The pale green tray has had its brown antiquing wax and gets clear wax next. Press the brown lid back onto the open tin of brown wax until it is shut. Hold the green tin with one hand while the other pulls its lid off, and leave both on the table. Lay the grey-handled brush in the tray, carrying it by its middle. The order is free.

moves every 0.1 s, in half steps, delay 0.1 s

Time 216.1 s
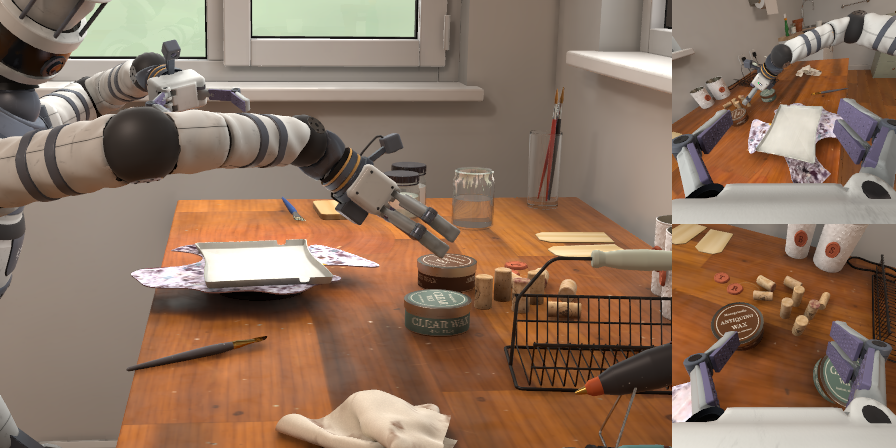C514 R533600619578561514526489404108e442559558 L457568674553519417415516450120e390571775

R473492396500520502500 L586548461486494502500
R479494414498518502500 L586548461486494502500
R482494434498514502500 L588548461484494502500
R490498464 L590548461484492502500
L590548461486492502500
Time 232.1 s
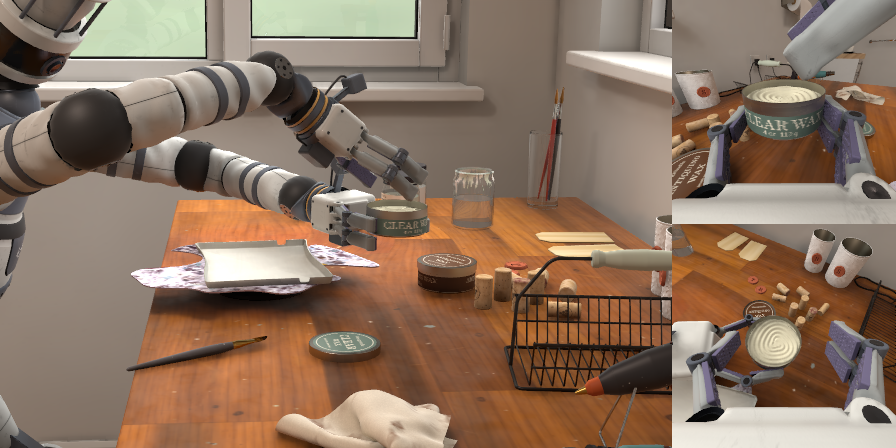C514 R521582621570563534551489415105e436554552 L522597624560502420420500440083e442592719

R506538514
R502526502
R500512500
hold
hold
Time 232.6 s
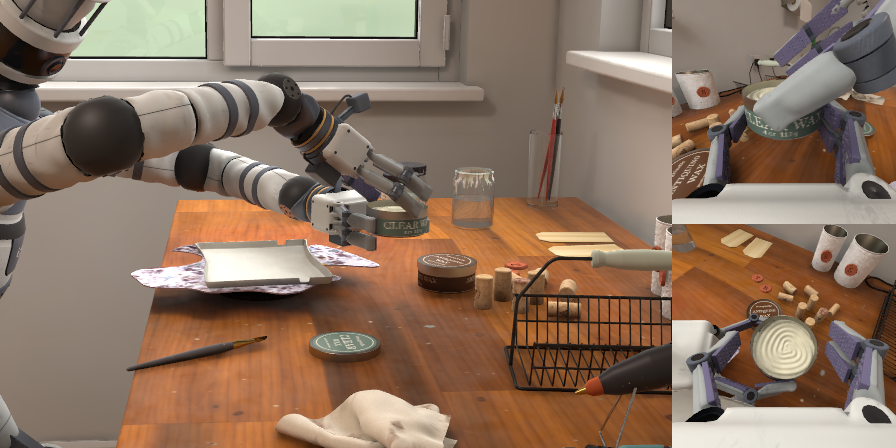C514 R522587623570562535552489415105e437556553 L522597624559502420420500441083e442592719

hold
R500500500500500500465
hold
hold
hold
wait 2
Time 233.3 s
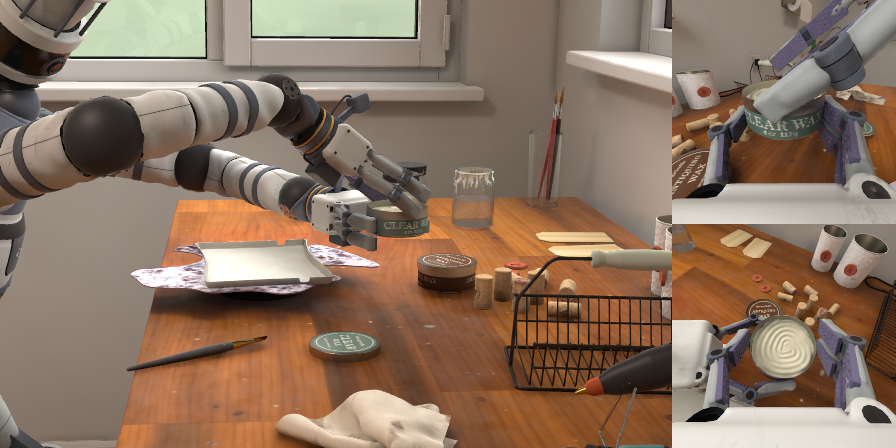C514 R522587623570562534551489415083e437556553 L522597624560502420420500440083e442592719

hold
hold
L500498498500500500529
hold
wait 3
L500502502
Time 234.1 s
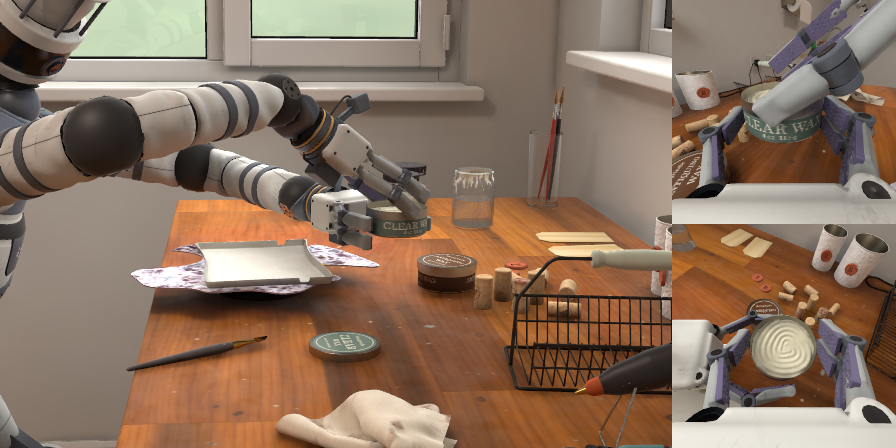C514 R522587623570562535552489415083e437556553 L522597623560502420420500440104e442592719

hold
hold
hold
hold
R506508486500508500500 L488500516
R512520472500516500500 L472500536
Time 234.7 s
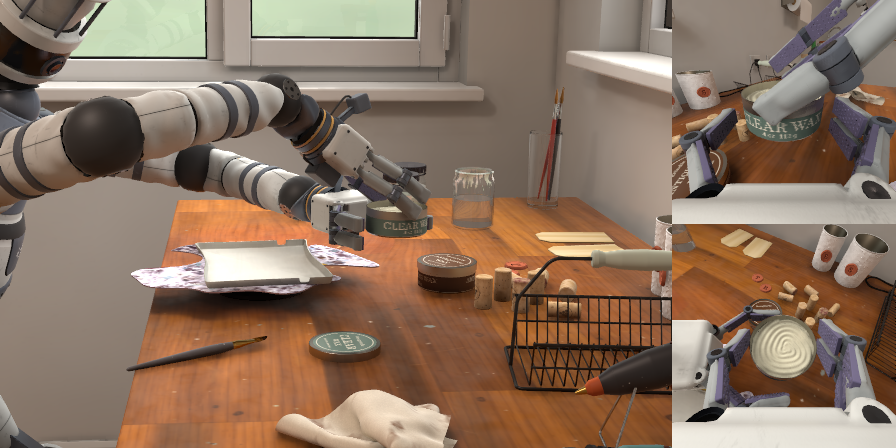C514 R522587623570562534551489415083e437556553 L522597624560502420420500440112e442592719

R520532456500524500500 L456498560
R524542444500532500500 L447498576
R528548438500536500500 L445494586502496502500
R528550438498538500500 L449488586504492508500
R526550440498536500500 L459480584508484514500
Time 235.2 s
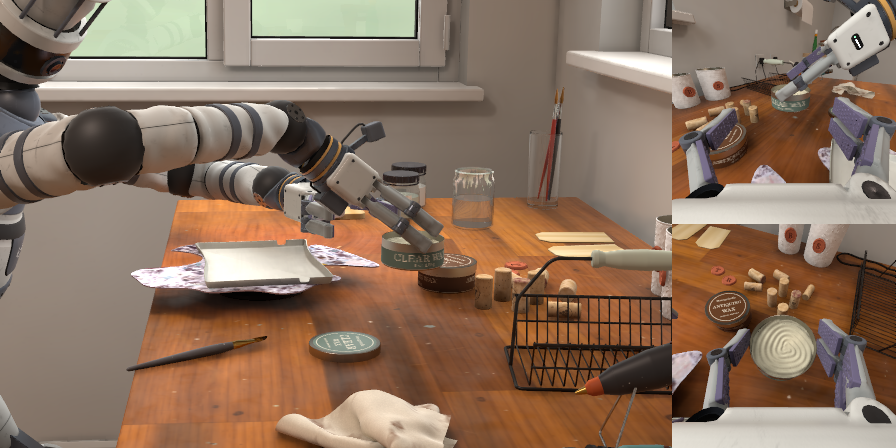C514 R528596611576563517529490405083e438558552 L511596641562504421421500438112e434598737

R524552444500532500500 L467476584512478518500
R520552454500520498500 L471476582514474520500
R516554462 L475474582514474520500
R510546476 L475472582514472522500
R504536488 L475472584516472522500
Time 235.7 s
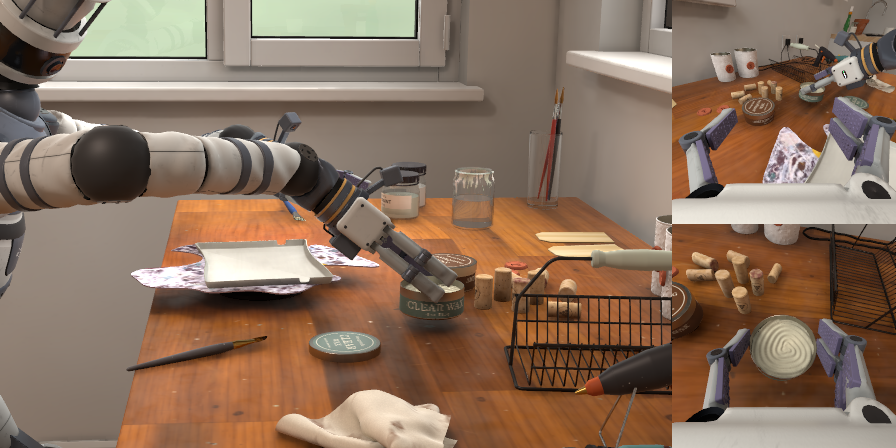C514 R533609599578562502512489401083e439563552 L503590661574521436436495424112e425595752

R500520498 L475472584516472522500
L475472584516472522500e478452530
L475472584516472522500e480454524
L475472584516472522500e480454522
L475474582514472522500e482452516
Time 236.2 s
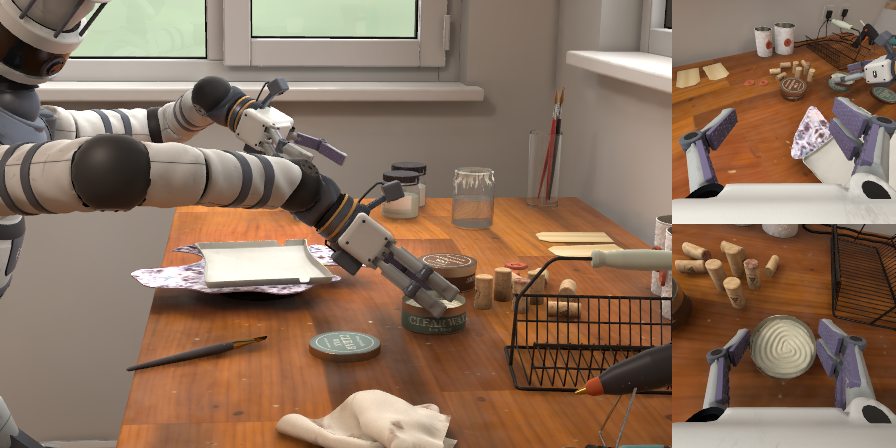C514 R534613598579562502512489401083e440566552 L496583684581544461459496409112e418581762

L475474576514474522500e486460512
L480478564512478518500e490464506
L486484550510482514500e492474506
L494492528e498484500
L498496512
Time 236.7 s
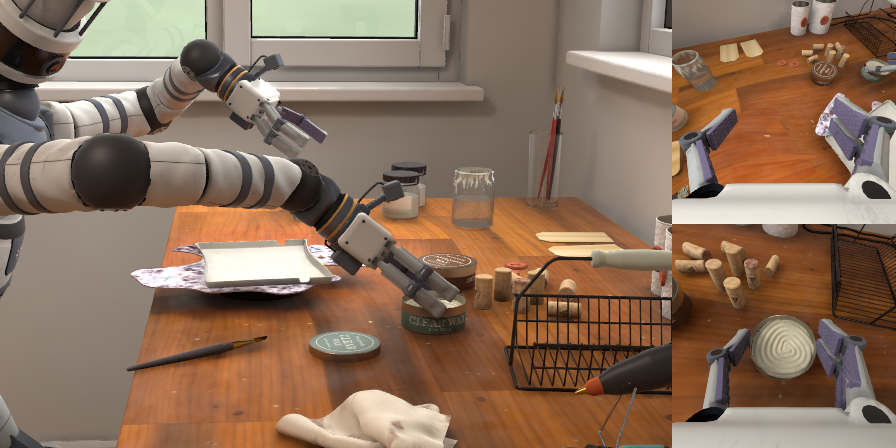C514 R534613598578562502512489401083e440566552 L491578698580557478474500403112e415574764

hold
hold
hold
R500502500500500502525
hold
hold
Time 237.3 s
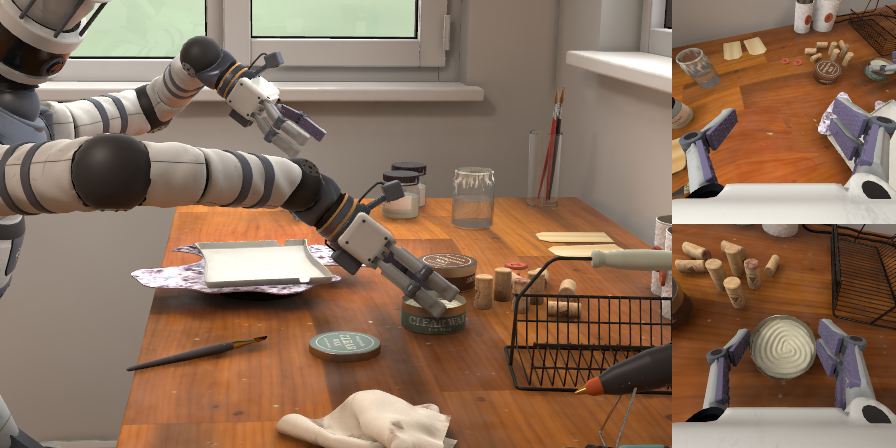C514 R534613598578562502512489401083e440565552 L491578698579557479474500403112e415573764

hold
hold
hold
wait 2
R490478496
R474460490
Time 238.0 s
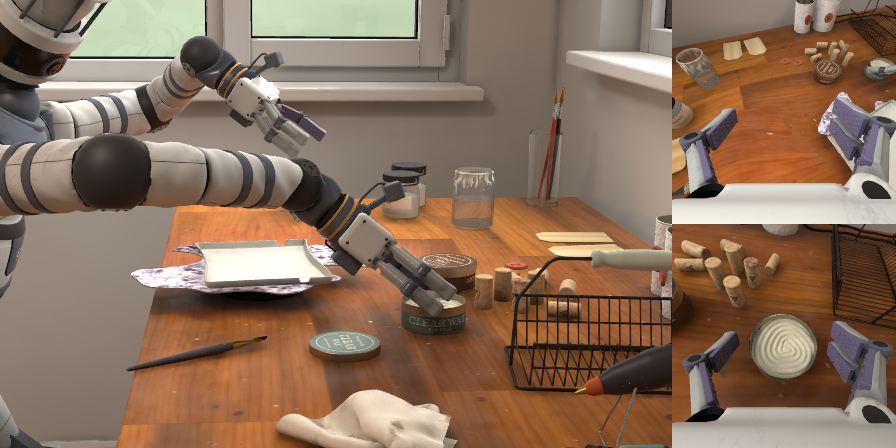C514 R533613598578563502512489401108e439565551 L491578698579557479474500403112e415573764

R444454476498496504500
R416466463494492512500
R398480453490486518500e432498435
R392492451488484522500
R390500449488482526500
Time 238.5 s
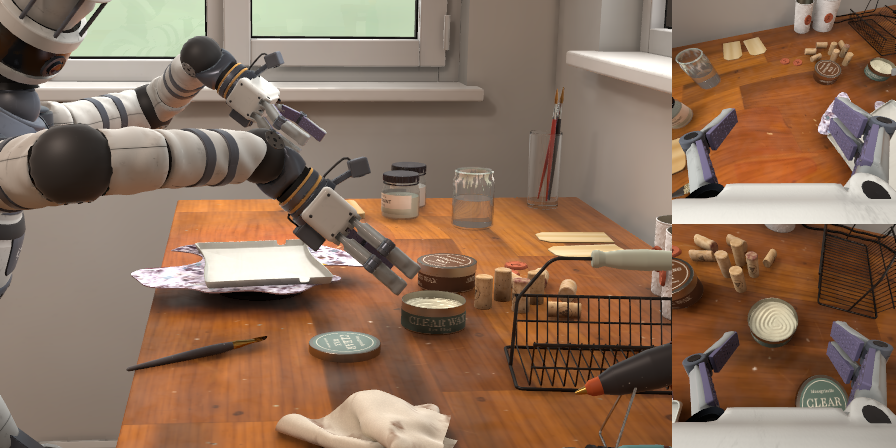C514 R518605592574567504517486402108e429562541 L491578698579557479474500403112e415573764

R390502449486482526500
R388504449486482526500
R388504449486484526500
R388502449488484528500e432536465
R390502447488482528500e436542472
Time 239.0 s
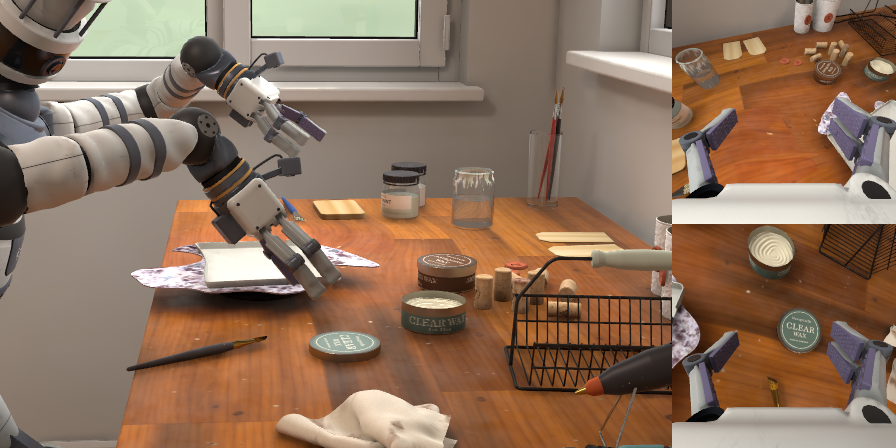C514 R488604578558581505536480409108e406569527 L491578698579557479474500403112e415573764

R392504447486482526500
R398504451486484526500
R416502461490488522500
R436502472492490518500
R464502484
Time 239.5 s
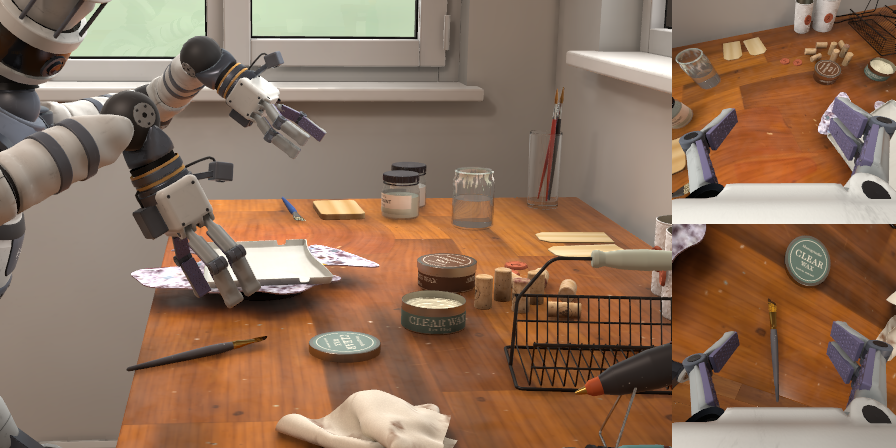C514 R466605567543590504550479416108e394576523 L491578698579557479474500403112e415573764

hold
R498500498
hold
hold
R504518504500500502460
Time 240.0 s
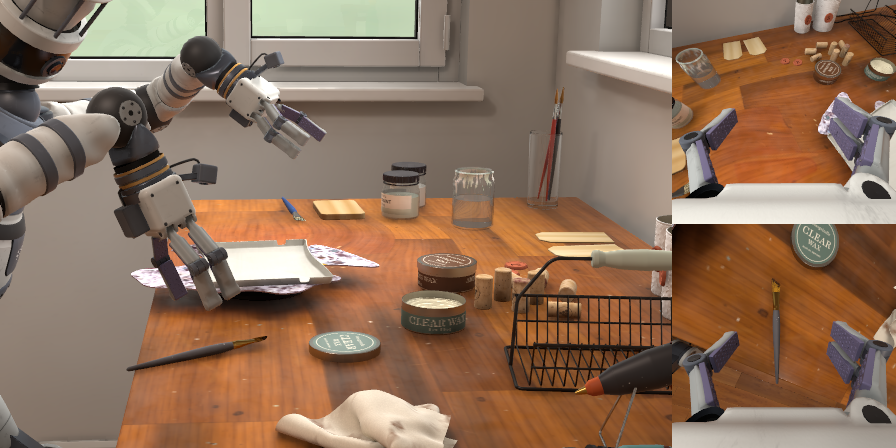C514 R461605565539592503553480418108e392577522 L491578698579557479474500403112e415573764

R506538506500500500460
R508552506500500500460
R506554504
R502546504500500500460
R500536502500500500460
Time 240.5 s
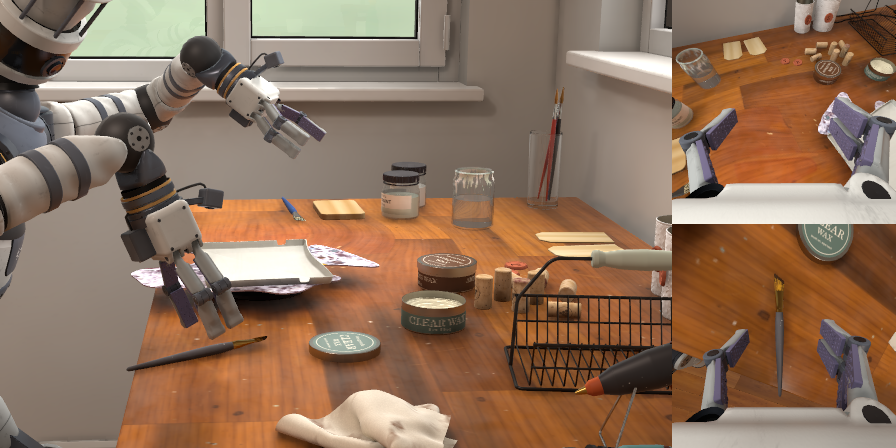C514 R463615566538592502553480418068e391578522 L491578698579557479474500403112e415573764

R498520500500500500466
hold
hold
hold
hold
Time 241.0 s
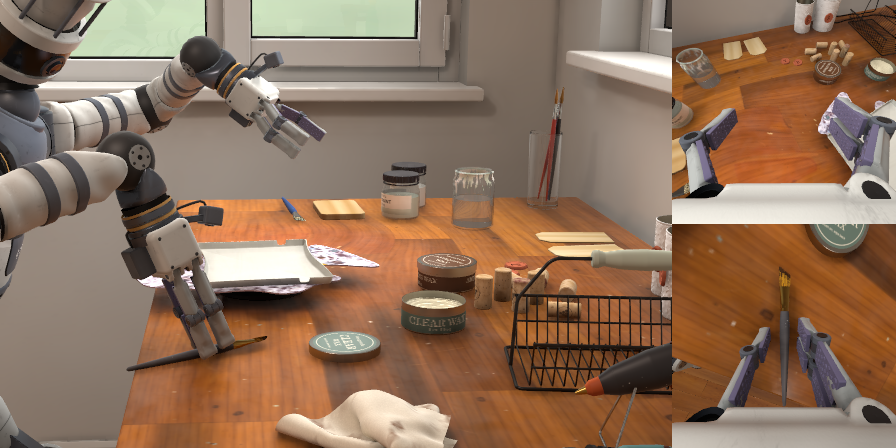C514 R462618567538593503554481418035e390579522 L491578698579557479474500403112e415573764

hold
hold
R504506498498500498465
hold
hold
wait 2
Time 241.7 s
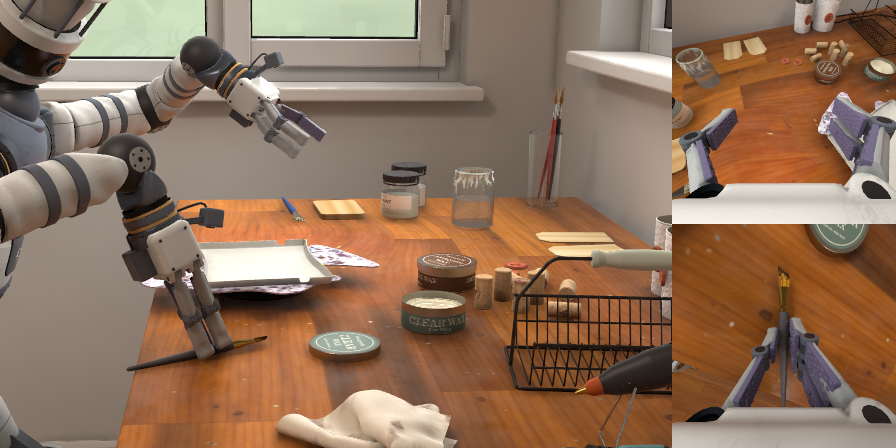C514 R463619567538592503554480418012e390579522 L491578698579557479474500403112e415573764

hold
hold
hold
R500476500
R502450508
R506428532500498500500
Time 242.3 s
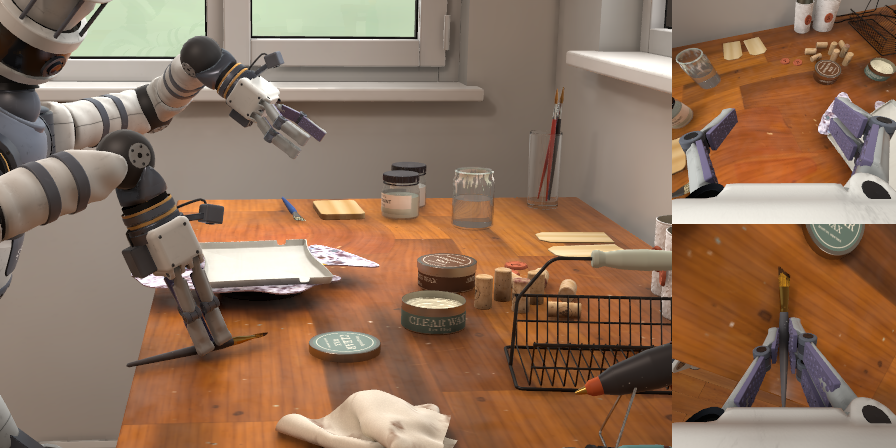C514 R463616567539592502553480418012e390579522 L491578698579557479474500403112e415573764

R510424562500492500500
R513440590500482500500
R517462610500474502500e588448531
R519482620502468500500e588456539
R517496624502466500500e588464547
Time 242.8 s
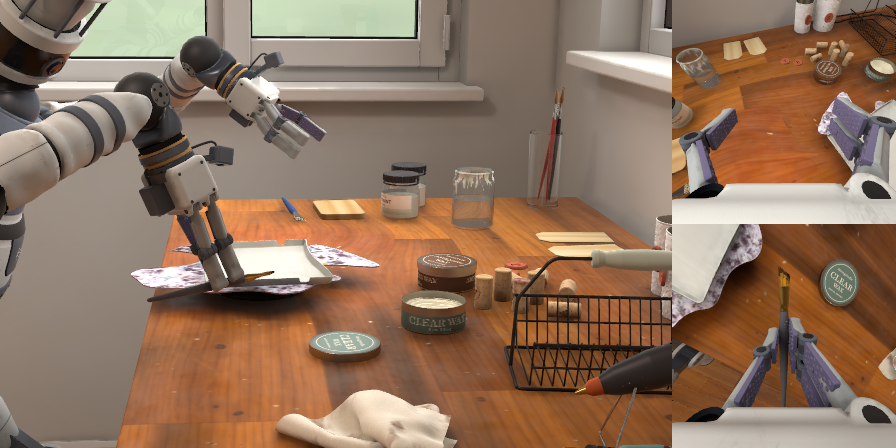C514 R466601589537593507565479427012e410566529 L491578698579557479475500403112e415573764

R517500626502464500500e584462553
R517500624502466500500e580464559
R517500624502466500500e577466569
R517500624502466498500e573474573
R517504622504466498500e567484575
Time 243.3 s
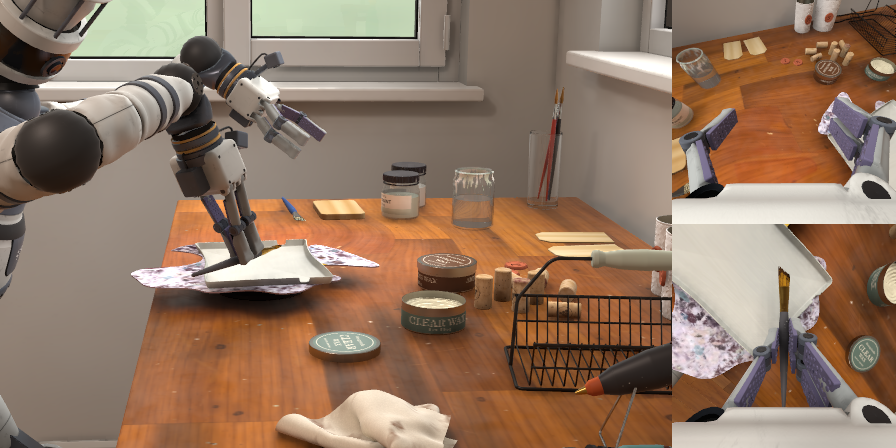C514 R471601619533593517584480449012e431557545 L491578698579557479475500403112e415573764

R515510616504468498500
R513518600504478500500
R511526578502486500500 L500500500
R508532550
R504532526502498498500
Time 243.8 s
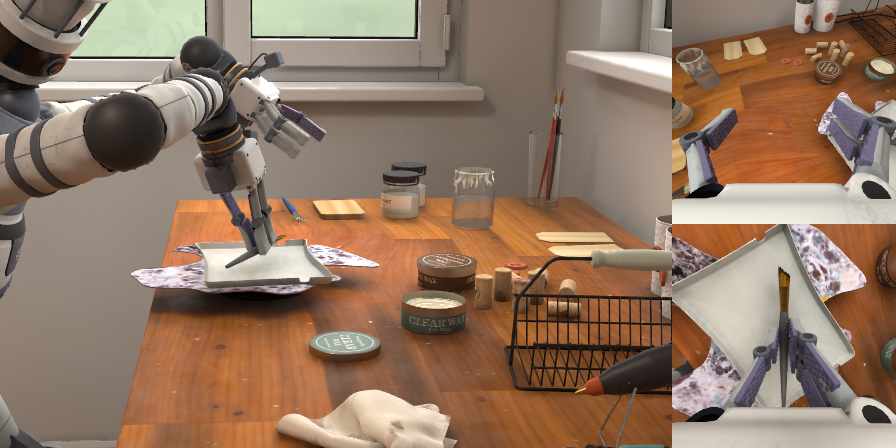C514 R474605640529593523591480463012e442555559 L491578698579557479475500403112e415573764

R500522508
hold
R500502500
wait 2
R500500500500500500514
hold
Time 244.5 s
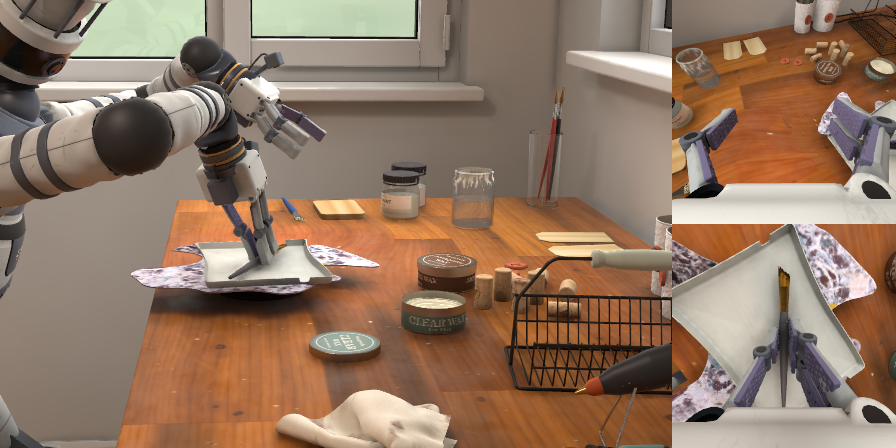C514 R474609642530592524591480463012e443557562 L491578698579557479474500403112e415573764

hold
hold
hold
hold
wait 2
R496480498
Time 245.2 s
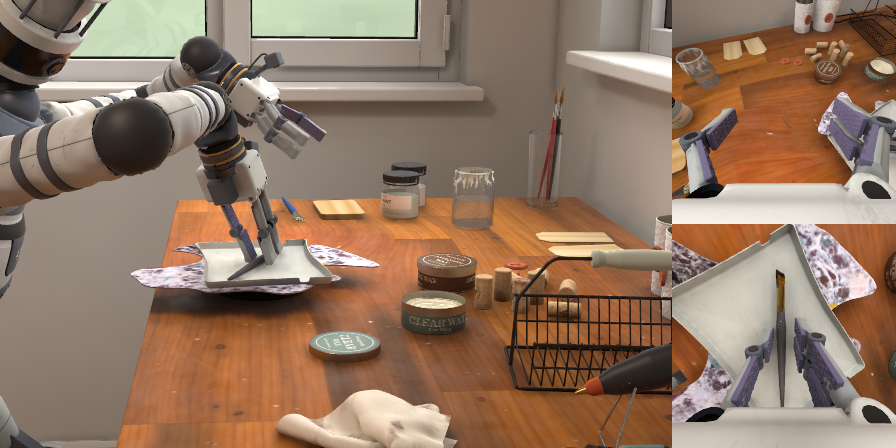C514 R474609642530592524591480463026e443557562 L491578698579557479474500403112e415573764

R492460494
R486442492506506498500
R482436490510512496500
R476438488516520494500
R472442488520524492500
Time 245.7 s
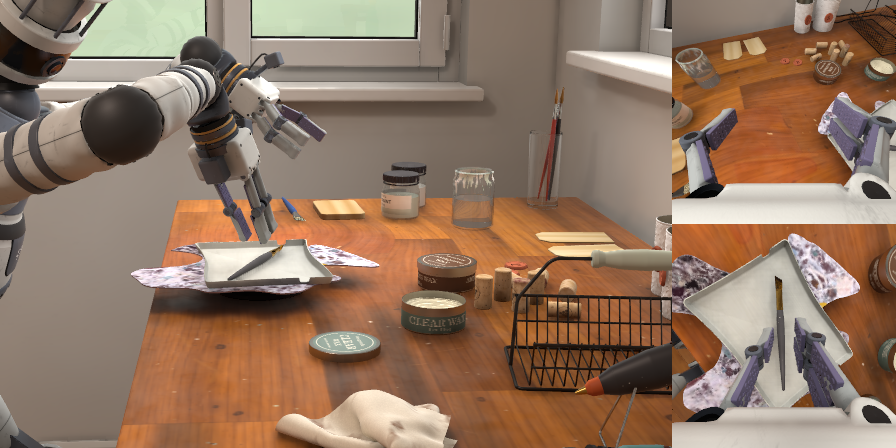C514 R471599641533591526589480459026e440553559 L491578698579557479474500403112e415573764

R472446486522526492500
R472448486522526492500
R472448488522526492500
R474452488520524492500e476490480
R478460490516520494500e482494484
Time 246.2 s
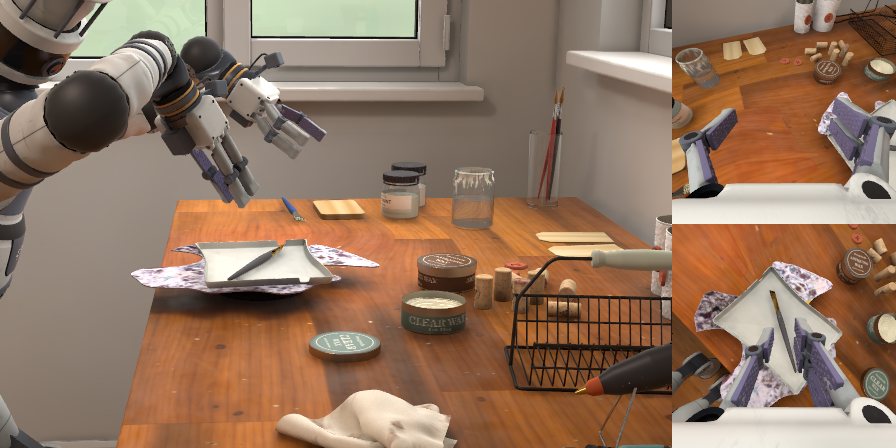C514 R464584637547581534575484436026e431548550 L491578698579557479474500403112e415573764

R484470492512516496500e492500492
R492484496
R498494498502504500500
hold
hold
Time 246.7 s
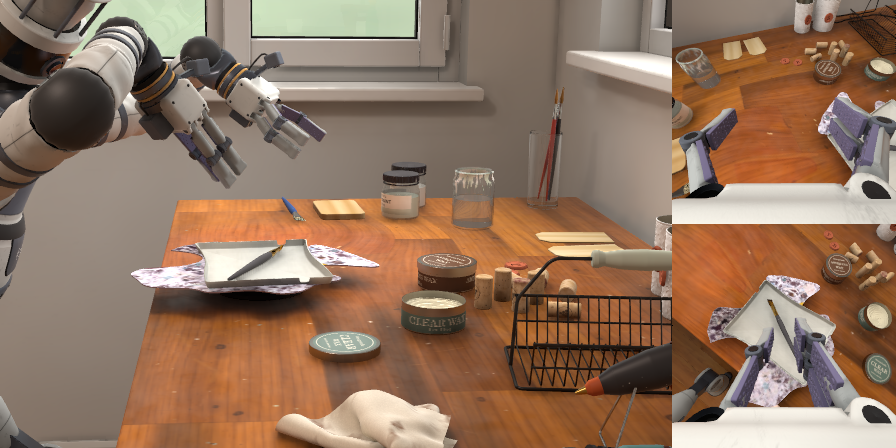C514 R461579635552578535568487428026e430548549 L491578698579557479474500403112e415573764

hold
hold
hold
hold
hold
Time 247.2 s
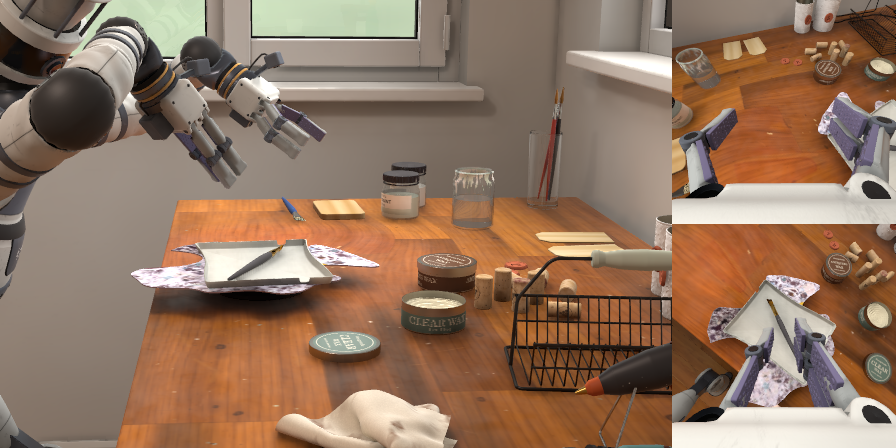C514 R461579635552578535568487428026e430548549 L491578698579557479474500403112e415573764

hold
hold
hold
hold
hold
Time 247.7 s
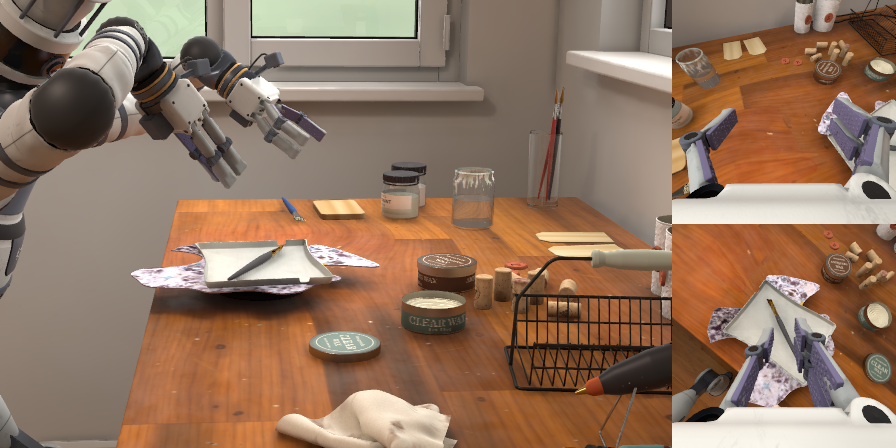C514 R461579635552578535568487428026e430548549 L491578698579557479474500403112e415573764

done
